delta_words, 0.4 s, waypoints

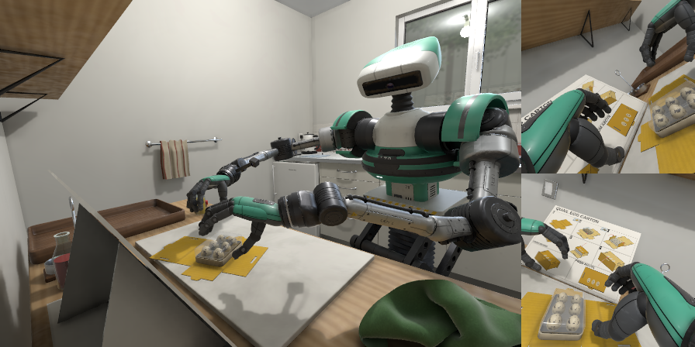R -151 204 651, -4 77 -64, -59 -53 -61, 60, tips 15 10 124, 21 84 125, 4 84 125, -12 85 122, -27 87 109. L -87 209 465, -66 75 4, 73 66 -20, 60, tips 15 -9 124, 21 -84 125, 4 -85 125, -12 -85 122, -27 -87 109. Base. Camera 1162, -1 16 99, 100 5 0

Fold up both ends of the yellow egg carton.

R right 15 down 28 near 4 ccw 18 tipleft 17 close 1t500500500i500500500m500500499r500500500l500500500 L left 31 down 29 away 22 tipnear 3 open 1t500499500i500501500m500500500r500500500
